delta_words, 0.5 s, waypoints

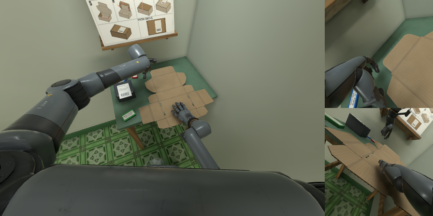R 117 677 334, -9 97 24, -33 -26 91, 28, tips 58 103 74, 33 141 99, 6 153 101, -22 144 97. L -116 551 613, 3 99 -13, 8 -14 -99, 28, tips 17 -16 108, 27 -77 109, 6 -44 75, -13 -40 67. Base. Head 2 58. Camera 1444, 0 85 53, 100 0 0

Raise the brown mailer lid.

R down 6 near 1 tipaway 0i500503496m500500500r500500500 L right 0 open 1t501500500i500499500m500500500r500500499 B500500500 E499500
